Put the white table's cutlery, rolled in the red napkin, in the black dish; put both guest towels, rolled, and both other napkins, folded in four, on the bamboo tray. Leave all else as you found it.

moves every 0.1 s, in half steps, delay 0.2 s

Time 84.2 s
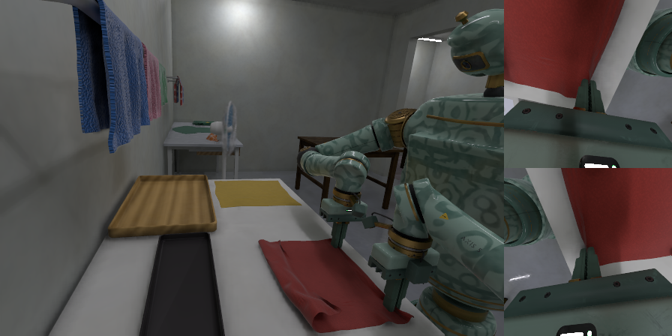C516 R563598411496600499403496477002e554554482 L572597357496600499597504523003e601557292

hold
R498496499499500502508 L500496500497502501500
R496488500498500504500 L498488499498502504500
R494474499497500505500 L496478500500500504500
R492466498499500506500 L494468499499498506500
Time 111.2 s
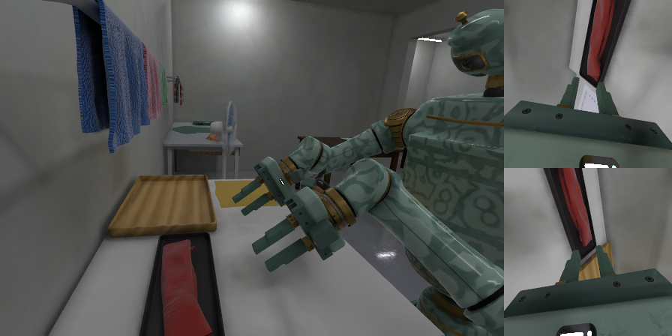C516 R495565394421557477444418488030e555559473 L506565346419557486556582513033e595566305

B518510500
B517510500
B514508500
B510505500
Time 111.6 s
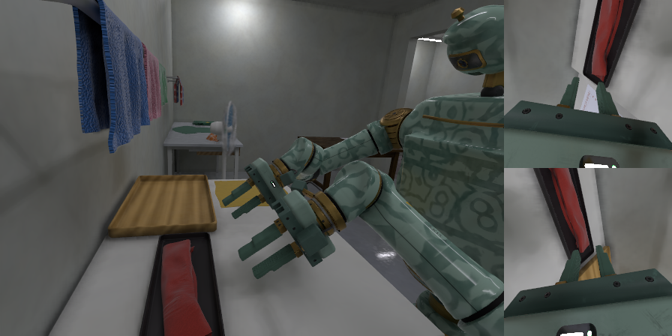C516 R488566389422557477444418487030e548559468 L499566340419557487556582513033e589566300

hold
hold
hold
hold
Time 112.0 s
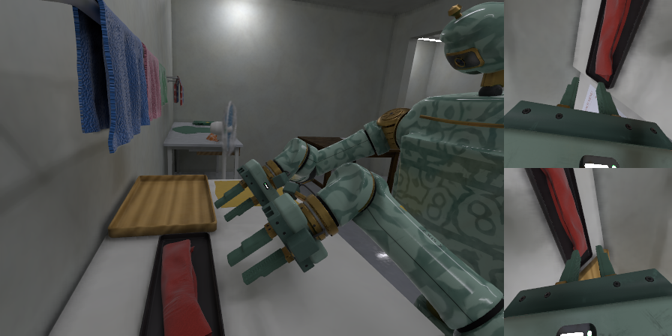C516 R486566387422557477444418487030e546559466 L497566338419557487556582513033e587566298

hold
R496494495499500506510 L495494497499500506507
R491484491497500514500 L490484497497500514500
R485476485495500522500 L483478493495500522500
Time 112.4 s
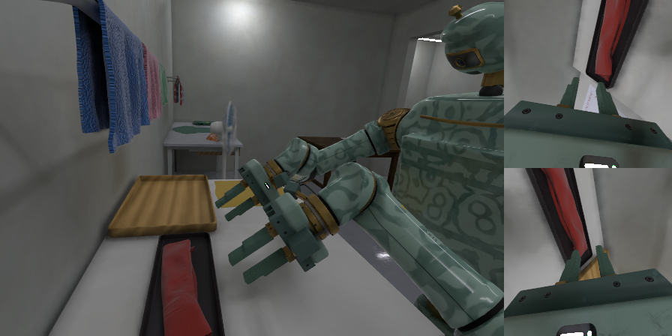C516 R485565387420556476445417488039e546559466 L496565338418556486554583513040e587566298

R479472480494500528500 L478474490494500528500
R478470477493500533500 L477470488493500533500
R480468478493500533500 L476470489493502533500
R481468481493500533500 L476470489493502533500
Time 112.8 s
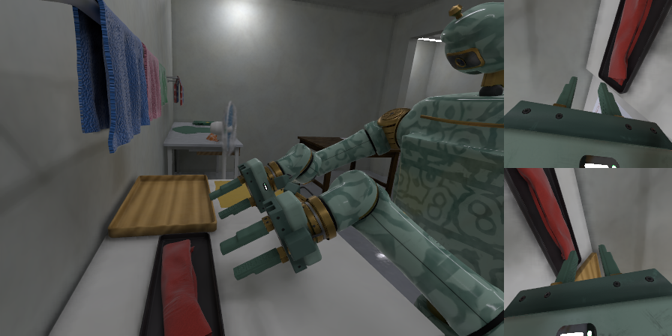C516 R481560383411538475463408492040e546560464 L492560336409538484537593509040e588565295

R482468479493498533500 L478468490493500530500
R482468479493498533500 L480468491493500530500
R482468479493500530500 L478470490493500533500
R479468480494500531500 L477468488493500533500
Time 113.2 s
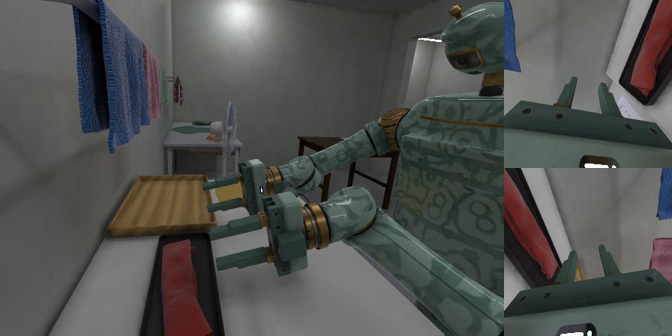C516 R477553378405514473486401497040e546560462 L487553334403515483515599503040e590565293

R477466480493500533500 L476466489493502530500
R477462480493498533500 L474460490492502532500
R474458481493498533500 L472458489493500533500
R472458480493498533500e488482473 L470458488493500533500
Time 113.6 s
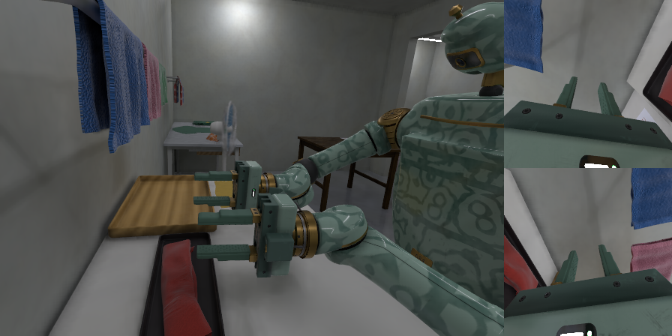C516 R472546373404490473510400502040e545559458 L481546331402490483491600498040e589564293

R472458480493500530500 L470458488492502532500
R471458482493500530500 L470458488492502532500
R471458482493498533500 L470458488492502532500e475482516
R474458481494498531500 L471458491493502530500e472480519
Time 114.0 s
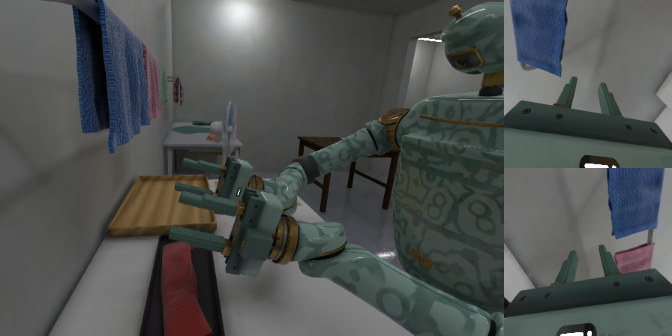C516 R465537369410466474533406508040e543556450 L474537328407466485467594493040e585563296

R476458482494498531500 L472458489493500530500e471480523
R481468485496498525500 L480468491496500525500
R486476488498500517500 L487476495495502518500
R494486494497500510500 L494486499497502510500
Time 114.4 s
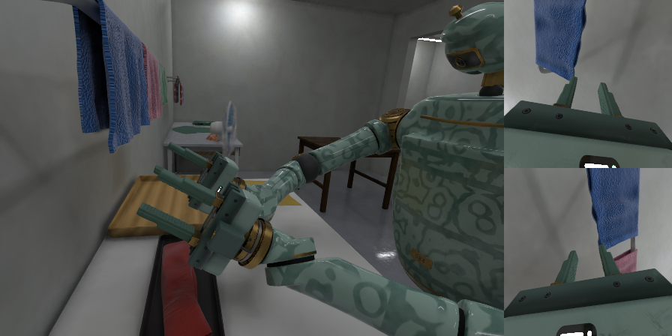C516 R459529365420446475552416512040e542551441 L468529326416447487448585488040e579558301

hold
R501500503500500500500 L502498501
hold
R502498501
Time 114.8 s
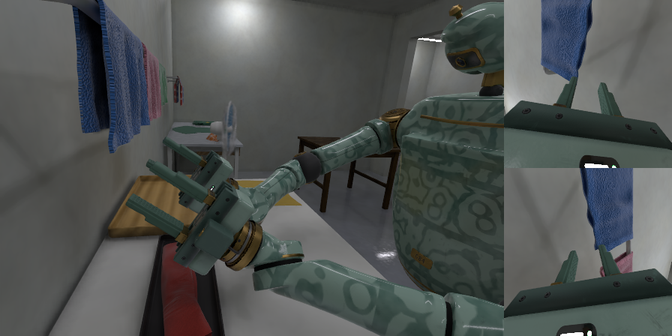C516 R458527364422443475556418513040e542550438 L467527326419443489444582488040e578557302

R498492504 L497492501
R492484507 L494484503
R485474510 L487474507
R482468513 L484468509
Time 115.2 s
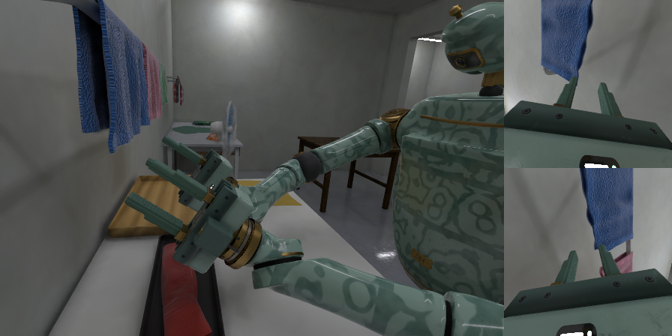C516 R457526365422443475556418513040e541549438 L466526326419443489444582488040e577556302

R483468511 L486468508
R487470507 L490472506
R492470502 L495472502
R496472503 L496474500
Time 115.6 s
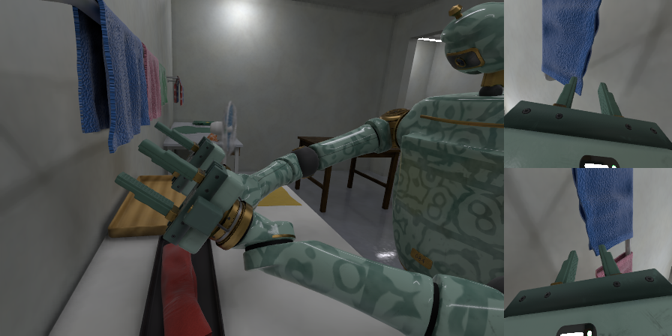C516 R453519367422443475556418513040e539545439 L463519328419443489444582488040e574553305

R497474501 L497476501
R498476499 L500476500
R498480499 L500478500
R500484500 L500484500
